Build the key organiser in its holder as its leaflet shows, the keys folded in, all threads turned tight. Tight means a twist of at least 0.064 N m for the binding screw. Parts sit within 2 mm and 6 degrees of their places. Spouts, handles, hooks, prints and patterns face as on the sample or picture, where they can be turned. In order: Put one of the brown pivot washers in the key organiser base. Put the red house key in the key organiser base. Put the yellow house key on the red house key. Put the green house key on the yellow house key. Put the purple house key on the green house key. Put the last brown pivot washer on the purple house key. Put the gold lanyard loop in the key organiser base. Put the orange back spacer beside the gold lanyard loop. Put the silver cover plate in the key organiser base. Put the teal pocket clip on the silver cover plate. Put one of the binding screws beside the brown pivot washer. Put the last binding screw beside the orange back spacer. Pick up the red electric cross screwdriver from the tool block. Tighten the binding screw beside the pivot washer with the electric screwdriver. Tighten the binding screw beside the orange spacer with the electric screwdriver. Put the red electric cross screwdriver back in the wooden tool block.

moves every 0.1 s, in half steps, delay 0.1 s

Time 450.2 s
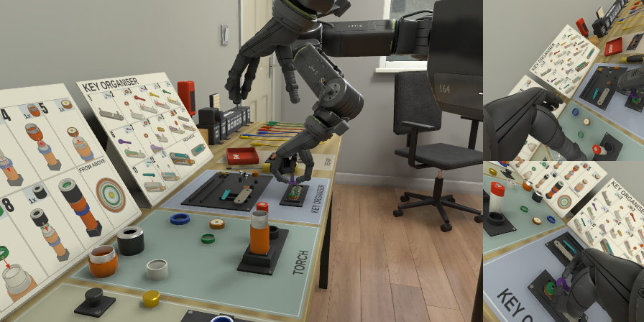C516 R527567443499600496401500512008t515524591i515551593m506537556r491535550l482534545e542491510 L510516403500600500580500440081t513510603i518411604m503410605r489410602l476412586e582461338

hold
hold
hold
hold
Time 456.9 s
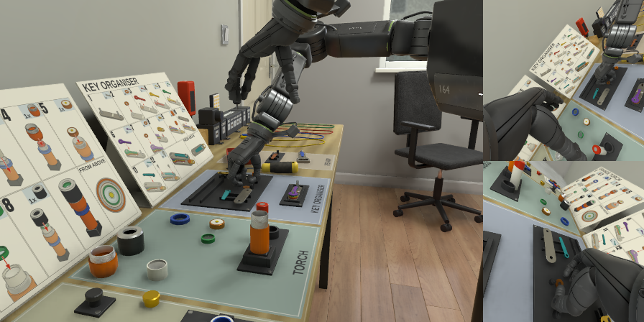C516 R502575462501600500417501445008t514525590i515555590m505537562r491534555l482533550e551493533 L510516403500600500580500440081t513510603i518411604m503410605r489410602l476412586e583461338

hold
hold
Rt500502500i500497500
Rt500505500i500495500
hold
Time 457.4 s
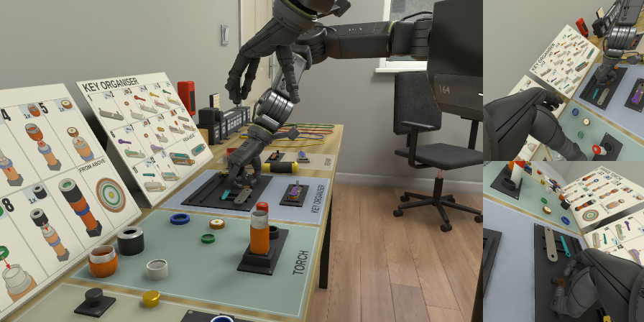C516 R502576462500600500417500445010t515523590i515555591m505537563r491534555l482533550e551493533 L510516403500600500580500440081t513510603i518411604m503410605r489410602l476412586e583461338

Ri501495500
Ri500496500
Rt500497500i500500501
Rt500500499i500498499m500500499r500500499
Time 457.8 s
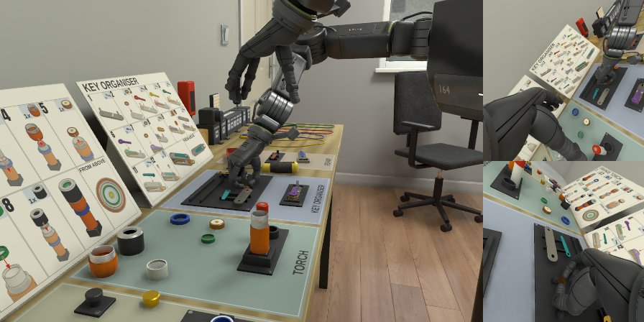C516 R502576462500600500417500445004t514527591i515551591m506537563r491534555l482533550e551493533 L510516403500600500580500440081t513510603i518411604m503410605r489410602l476412586e583461338

Rm500500497r500500497l501500498
Rt500503499i500497499
Rm500500497
Rm500500497r500500498l500500498
Rt501504499i501497499r500500498
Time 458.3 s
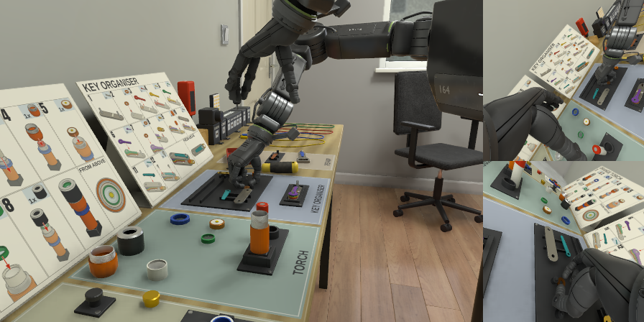C516 R502576462500600500417500445005t514526590i515550591m506537559r492534552l482533548e551493533 L510516403500600500580500440081t513510603i518411604m503410605r489410602l476412586e583461338

Rm500500497
Rr500501498l500501499
hold
hold
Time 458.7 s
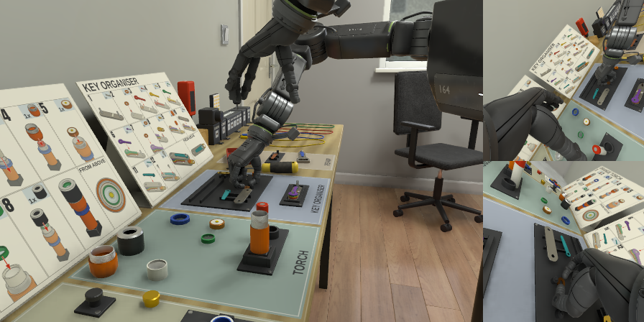C516 R502576462500600500417500445005t515526591i516550591m506537556r492534550l482533546e551493533 L510516403500600500580500440081t513510603i518411604m503410605r489410602l476412586e583461338

R501492501
R503484500
R503470500
R506460497499504501500
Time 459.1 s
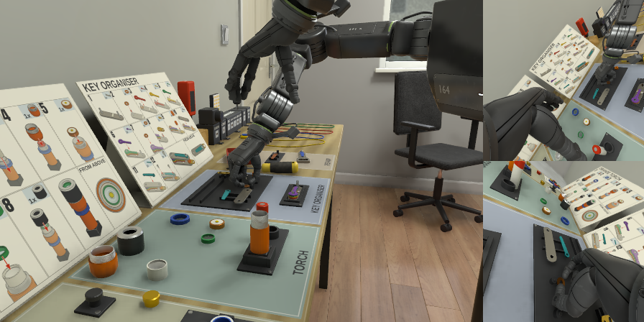C516 R502575462501600500417500445005t515526591i516550592m506537556r492535550l482534546e551493533 L510516403500600500580500440081t513510603i518411604m503410605r489410602l476412586e583461338

R520454486500518500500
R535456473500534500500
R554470461501552499500
R565484452501562501500e473516456
